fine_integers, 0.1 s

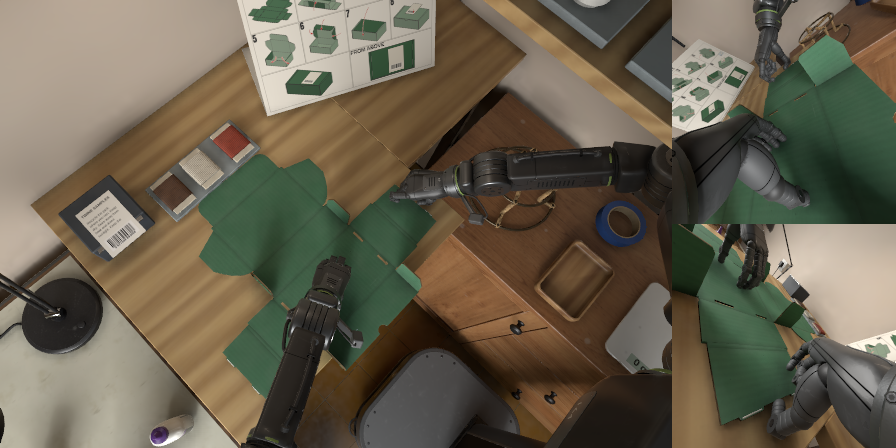R 532 -231 2, 15 12 -98, 75 64 20, 25, tips 10 13 90, 13 65 91, 5 37 62, -9 34 56, -18 33 50. L 515 14 14, 3 0 -100, -37 93 -1, 67, tips 12 1 104, 18 -79 106, 3 -78 105, -11 -79 102, -23 -80 90. Base. Camera 442 169 943, 17 -26 -95, -72 -69 6
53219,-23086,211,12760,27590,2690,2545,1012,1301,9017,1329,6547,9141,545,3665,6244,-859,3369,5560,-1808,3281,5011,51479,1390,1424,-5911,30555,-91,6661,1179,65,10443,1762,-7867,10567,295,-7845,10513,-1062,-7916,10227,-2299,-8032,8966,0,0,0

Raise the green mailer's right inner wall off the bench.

53227,-22860,-195,10061,29015,2560,2519,1806,1313,9023,1318,6489,9121,535,3662,6168,-913,3380,5568,-1764,3279,5087,51490,1404,295,-5957,30647,-18,5141,1630,-992,10543,1756,-7827,10577,260,-8468,10625,-1066,-7899,10228,-2292,-8081,8925,-2,1,-5
